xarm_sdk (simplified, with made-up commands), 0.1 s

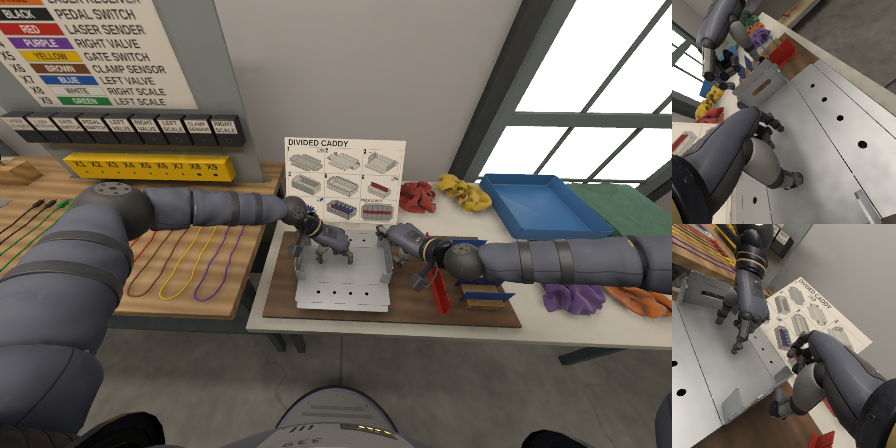R 507 -127 881, 32 23 -92, 72 56 40, 33, tips 15 14 109, 15 80 110, 6 43 74, -10 41 66, -21 39 60. L 505 16 818, 1 -1 -100, 1 100 -1, 50, tips 15 -2 124, 15 -91 126, 6 -44 68, -10 -40 61, -21 -39 54. Base. Camera 124 2 1394, 68 2 -73, 3 -100 0
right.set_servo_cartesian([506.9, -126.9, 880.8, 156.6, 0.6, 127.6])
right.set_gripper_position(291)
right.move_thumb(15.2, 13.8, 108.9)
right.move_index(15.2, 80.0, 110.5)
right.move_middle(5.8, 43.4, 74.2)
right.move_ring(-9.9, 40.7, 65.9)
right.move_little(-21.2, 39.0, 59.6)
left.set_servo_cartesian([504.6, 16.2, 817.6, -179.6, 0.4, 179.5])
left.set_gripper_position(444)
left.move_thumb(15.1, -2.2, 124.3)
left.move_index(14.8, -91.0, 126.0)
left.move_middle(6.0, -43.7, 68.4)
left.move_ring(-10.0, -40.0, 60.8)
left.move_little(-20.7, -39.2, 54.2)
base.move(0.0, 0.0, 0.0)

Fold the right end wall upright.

right.set_servo_cartesian([508.2, -134.2, 892.4, 157.0, 0.3, 127.3])
right.set_gripper_position(282)
right.move_thumb(18.0, 14.9, 108.1)
right.move_index(15.2, 80.1, 110.2)
right.move_middle(6.0, 43.5, 74.5)
right.move_ring(-9.9, 40.4, 65.1)
right.move_little(-20.9, 38.9, 59.6)
left.set_servo_cartesian([502.9, 21.4, 816.5, -180.3, -0.1, 179.4])
left.set_gripper_position(350)
left.move_thumb(15.1, -6.9, 124.9)
left.move_index(14.8, -87.1, 126.0)
left.move_middle(6.5, -43.7, 70.4)
left.move_ring(-10.3, -40.3, 61.1)
left.move_little(-20.7, -39.8, 55.7)
